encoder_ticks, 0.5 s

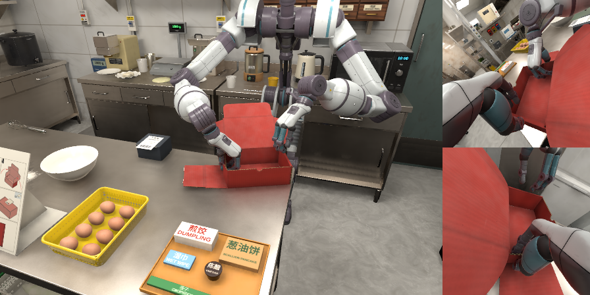R joints 71 32 -59 79 82 -79 -50, 707 -110 821, -13 -17 -98, 2 99 -17, 0, tips 15 44 153, 31 55 150, 6 67 151. L joints 47 38 -38 121 32 -76 26, 642 107 924, 8 -2 -100, -90 42 -8, 35, tips 22 -31 153, 30 -86 154, 6 -86 154. Torso joints 504. Base. Camera 1638 207 1464, -82 -30 -49, -33 94 -2
2854,2409,1381,2950,2986,1146,1477,0,15,44,153,31,55,150,6,67,151,2588,2483,1621,3430,2411,1182,2342,35,22,-31,153,30,-86,154,6,-86,154,504,0,0,2048

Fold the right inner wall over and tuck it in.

2850,2405,1377,2936,2985,1147,1478,1,24,77,141,29,49,147,6,59,150,2618,2539,1609,3382,2653,1291,2079,37,21,-30,153,30,-86,154,6,-87,154,503,0,0,2048
